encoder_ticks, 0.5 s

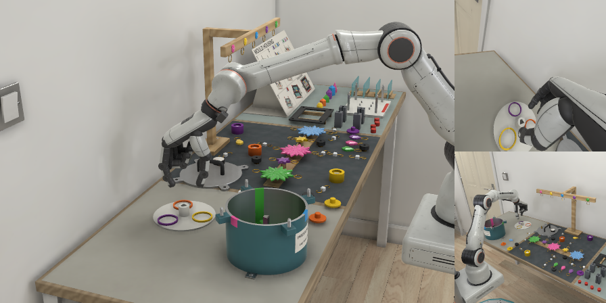R joints -23 30 78 -11 42 -8, 735 318 115, -3 2 -100, 93 36 -2, 33, tips 21 29 176, 22 105 178, 9 61 105, -14 57 94, -31 56 84. Torso joints 374. Base. Camera -49 1576 790, 43 -82 -37, -89 -45 -3
1783,2394,2932,1927,2525,1957,33,21,29,176,22,105,178,9,61,105,-14,57,94,-31,56,84,374,0,0,2048

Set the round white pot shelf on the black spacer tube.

1785,2432,2947,1898,2451,2018,33,21,28,176,21,105,178,9,61,105,-14,57,93,-30,56,84,374,0,0,2048
